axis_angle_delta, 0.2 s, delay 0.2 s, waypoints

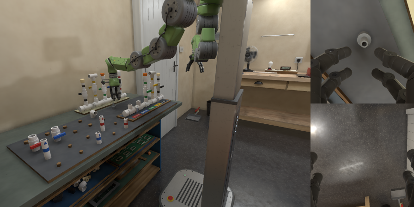R 262 -543 248, 0 -1 -100, 99 -16 0, 126, tips 18 -74 147, 18 74 147, -18 74 147, -18 -74 147. L 629 91 97, -1 0 -100, 87 -50 -1, 33, tips 18 25 147, 18 -24 147, -18 -24 147, -18 23 147. Base. Camera -233 873 417, 52 -79 -31, -84 -54 -2

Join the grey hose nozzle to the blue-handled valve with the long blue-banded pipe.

right position: 0.0 0.1 -0.1; index: 0.0 0.0 0.0; middle: 0.0 0.0 0.0
left position: 0.0 0.0 -0.4; rotation: 0.36 -0.93 -0.08 0.9; gripper: 3.4; thumb: 0.0 0.1 0.0; index: 0.0 -0.1 0.0; middle: 0.0 -0.2 0.1; ring: 0.0 0.1 0.0
base: 0.0 0.0 0.0
